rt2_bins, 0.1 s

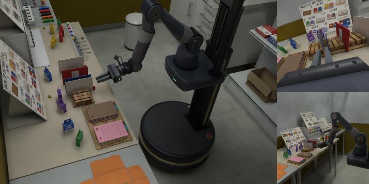R 628 15 83, 97 0 -26, 0 -100 1, 14. Base. Camera 961 1247 1182, -31 -66 -68, -93 37 7

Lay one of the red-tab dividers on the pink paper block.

0 133 129 128 128 128 128 222 128 128 128
